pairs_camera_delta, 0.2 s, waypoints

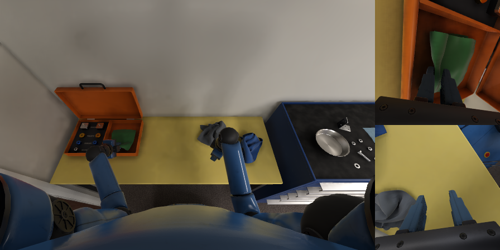R 148 157 820, -8 50 87, -54 71 -45, 44. L -410 122 915, 0 -3 100, -1 -100 -3, 16. Base. Head 0 57. Camera 887, 0 -54 -84

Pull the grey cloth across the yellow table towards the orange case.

R: position x=+0 y=+0 z=+0 | L: position x=+1 y=-2 z=-12 | base forward=+0 left=+0 turn_left=+0.0
